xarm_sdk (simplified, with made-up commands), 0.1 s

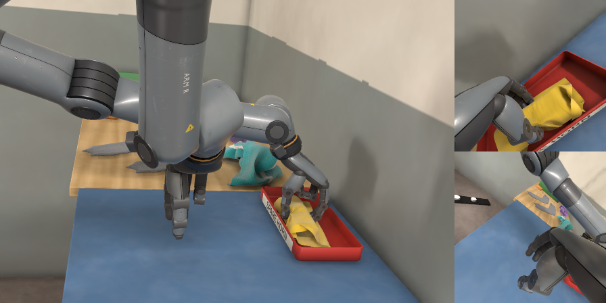R 446 -16 132, 0 1 -100, 25 97 1, 40, tips 17 18 124, 26 75 124, 6 75 124, -13 40 67. L 785 171 28, -9 2 -100, -96 25 9, 39, tips 16 -14 124, 26 -70 125, 6 -71 125, -13 -40 67. Camera 183 -753 494, 39 87 -30, 92 -38 10
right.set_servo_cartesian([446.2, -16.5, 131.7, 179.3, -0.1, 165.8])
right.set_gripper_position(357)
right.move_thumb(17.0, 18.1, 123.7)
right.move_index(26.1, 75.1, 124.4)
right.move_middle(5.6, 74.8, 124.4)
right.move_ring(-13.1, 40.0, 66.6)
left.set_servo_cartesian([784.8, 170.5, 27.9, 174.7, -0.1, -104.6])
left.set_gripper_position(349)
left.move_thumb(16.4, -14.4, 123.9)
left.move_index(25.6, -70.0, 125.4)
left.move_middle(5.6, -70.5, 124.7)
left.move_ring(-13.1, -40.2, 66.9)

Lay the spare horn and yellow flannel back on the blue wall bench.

right.set_servo_cartesian([446.2, -16.4, 131.7, 179.4, -0.1, 165.8])
right.move_thumb(16.6, 18.3, 123.9)
right.move_index(25.8, 75.2, 124.4)
right.move_middle(5.6, 74.9, 124.4)
right.move_ring(-13.5, 40.5, 66.2)
left.set_servo_cartesian([785.0, 171.2, 27.0, 174.7, 0.0, -104.6])
left.set_gripper_position(206)
left.move_thumb(18.9, -43.4, 117.4)
left.move_index(24.6, -54.9, 120.9)
left.move_middle(5.6, -58.0, 120.1)
left.move_ring(-13.1, -40.2, 64.0)
